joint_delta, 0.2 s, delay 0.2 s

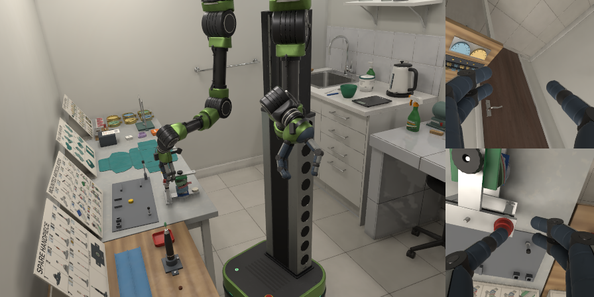R joints -17 3 89 -39 -103 -77, 463 -173 949, 1 0 -100, 3 100 0, 28, tips 0 -23 145, 12 22 147, -12 22 147. L joints 36 -4 134 -45 -78 -108, 388 563 1228, 41 46 -79, -38 87 31, 67, tips 0 42 145, 12 -42 147, -12 -41 147. Torso joints 827. Base. Camera 1051 1188 1705, -51 -76 -40, -81 58 -8

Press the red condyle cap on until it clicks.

R502503484506511506501t500501500i500500500m500500500 L498502498499499500501t500500500i500500500m500500500 B500500500
